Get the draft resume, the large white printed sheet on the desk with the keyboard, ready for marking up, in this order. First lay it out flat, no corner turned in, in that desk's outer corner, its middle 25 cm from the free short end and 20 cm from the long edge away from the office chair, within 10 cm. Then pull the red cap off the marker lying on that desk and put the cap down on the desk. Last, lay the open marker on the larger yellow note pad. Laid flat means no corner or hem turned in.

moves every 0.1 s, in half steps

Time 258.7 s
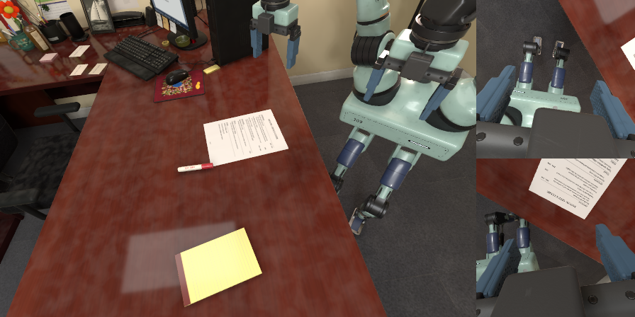C553 R513588397500600500422500563094e570535446 L569587344500600500422500563094e643538354

L500500500500500500497
R494514499 L500506496501502503500
R485534500497496501500 L501514487501504507495
R470566498494494504500 L503524477503508514500
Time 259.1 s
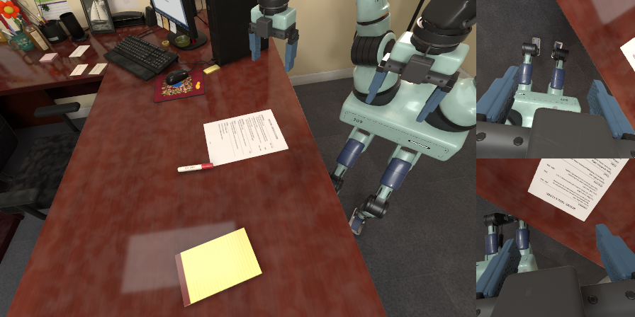C553 R512590397500600500422500562094e569535446 L569588343499600500423499563086e643538354

R459596500491492505500 L505532469505512519492
R448620499491490507500 L503542462507514525500
R442634499491488507500 L503552453507518529492
R437640499490486509500 L503558447507520534500
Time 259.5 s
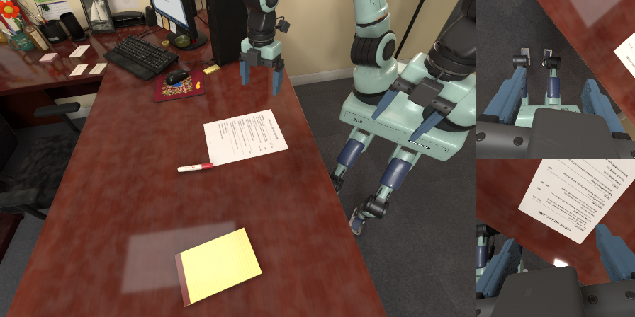C553 R503612396497600494418501557094e565536443 L570596336483598505430485570070e651538351

R437644499488488508500 L507562444508522536492
R437644499488488508500 L507562444509522539500
R437644499488488508500 L508562442510522537493
R439638500490488509500 L507560444508520536500
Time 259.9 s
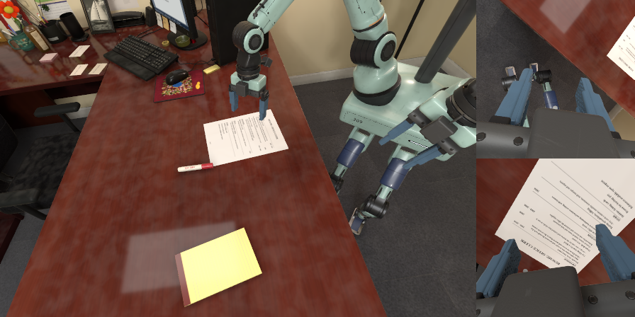C553 R492636396493599487414501550094e555542437 L571607326464592514445467577055e659538348

R444630498490488509500 L506556446507520534495
R457612499492492508500 L507550453506518531500
R470592500493494506500 L507542459505516528500
R483572499 L505534467504512521500
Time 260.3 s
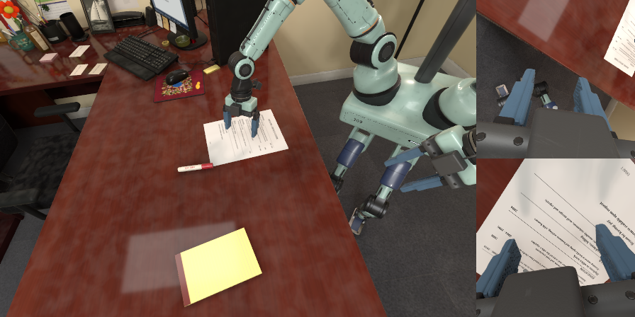C553 R485655396491598482411500546094e544550432 L572615318449583522461455580050e661540344

R491560500 L504526476504510517500
R498542499 L502516486
R500524500 L501508492502504505497
L501502498499500502497
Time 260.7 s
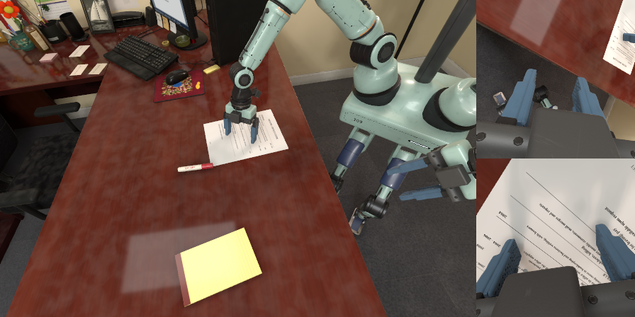C553 R485662396490598481411500546094e540554431 L572618316446580525466452581047e660541342

R500502500
hold
L500500500500500500500
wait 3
R500502500
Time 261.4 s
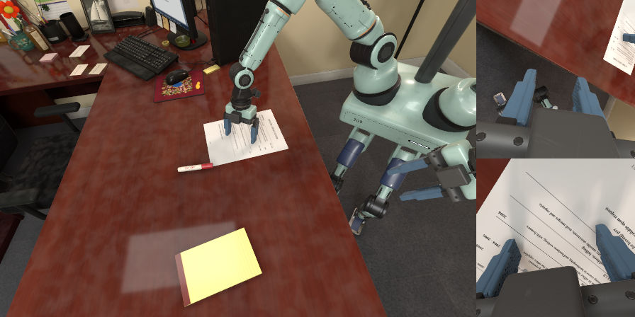C553 R485662396490598481411500546094e540554430 L572618316445580524466452581047e660541342

R500504500
hold
R500504500
R500504500
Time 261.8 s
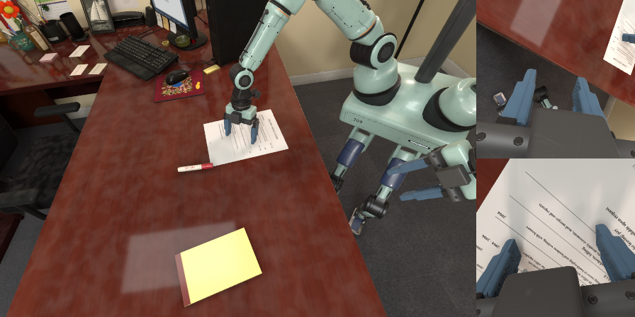C553 R485662396490598481411500546094e540554430 L572618316445580524466452581047e660541342

R504504500
R526504496500502500500
R548502490498508499500
R567504472497520501500
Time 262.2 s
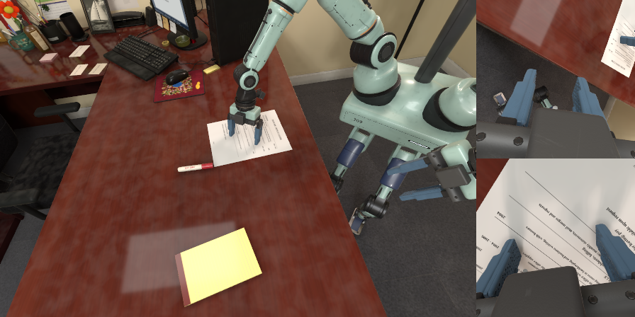C553 R489663395490598481412500548094e541553430 L572618316445580524466452581047e660541342

R572504455497530501500
R566506437501536498500
R554506430503540497500
R541506424503542497500
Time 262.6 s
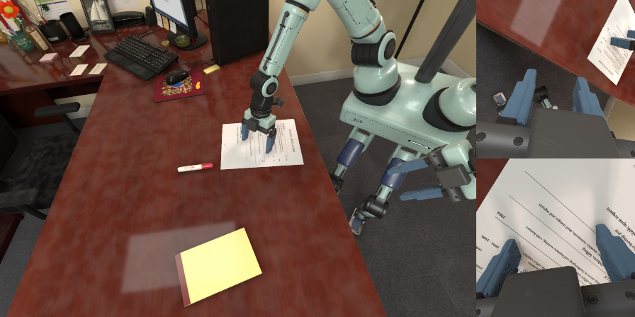C553 R500663385486598484424500565094e546549425 L572618316445580524466452581047e660541342

R533506418501542498500
R526506415497542501500
R522506414497542503500
R521506411497542503500
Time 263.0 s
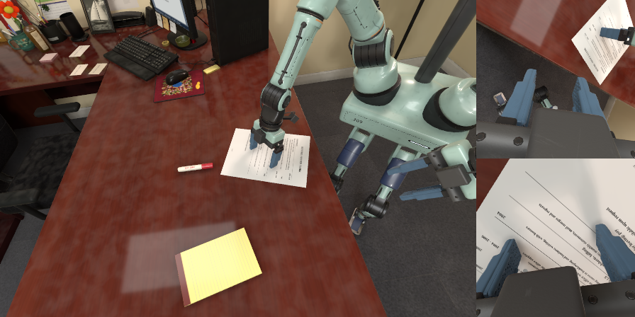C553 R504663371482597487442500582094e550549414 L572618316445580524466452581047e660541342

R519504410497542503500
R516504407498544504500
R514506406498544504500
R514506406499544502500
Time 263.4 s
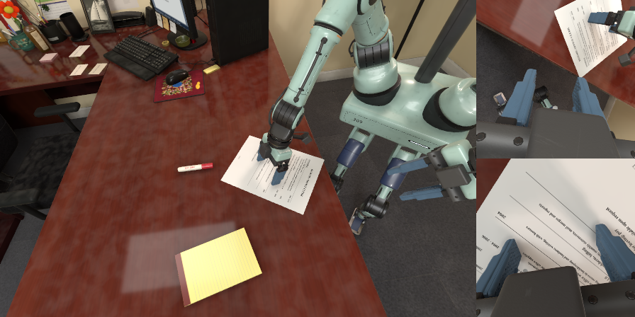C553 R507663358478597491462500592094e557552400 L572618316445580524466452581047e660541342

R514506408499542502500
R514506406499542502500 L498500499
R514506406500542500500
R517506405500542500500
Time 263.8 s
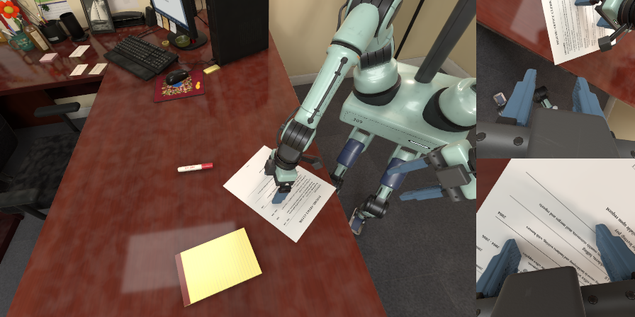C553 R509663341476597497489500599094e563558387 L572618316445580524466452581047e660541342

R517506405500544500500
R519506406500542500500
R518506408500542500500
R517506409500542500500
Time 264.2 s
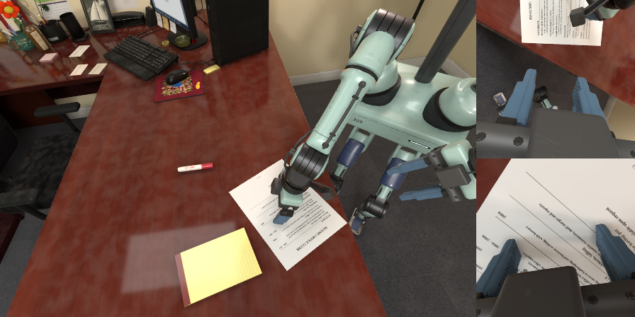C553 R512663327476597503510500599094e567568376 L572618316445580524466452581047e660541342

R518508414500540500500
R516508427500534500500
R513508445500524500500
R510508467500514500500
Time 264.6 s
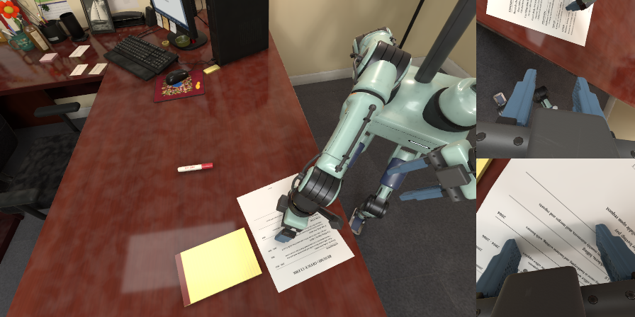C553 R515663314476597508531500595094e569581368 L572618316445580524466452581047e660541342

hold
hold
hold
R500504500
R497482501
